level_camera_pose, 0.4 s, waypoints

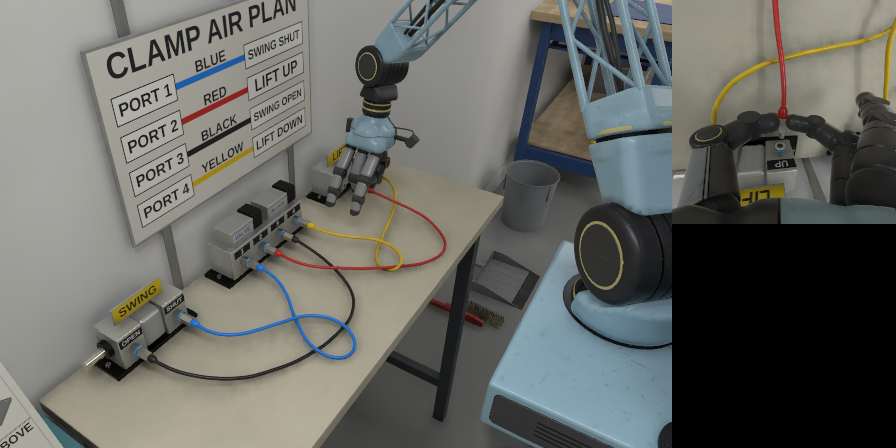R 69 675 1074, -9 99 -14, -53 -16 -84, 6, tips 0 -17 158, 30 100 173, 0 12 161, -30 100 174. Camera 726, 0 58 81, 100 0 0
R517669518491599486447484416006t500500500i500500500m500500500r500500500

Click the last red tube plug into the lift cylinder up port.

R515671520490599487447484417000t500515491i500496502m500475483r500496501
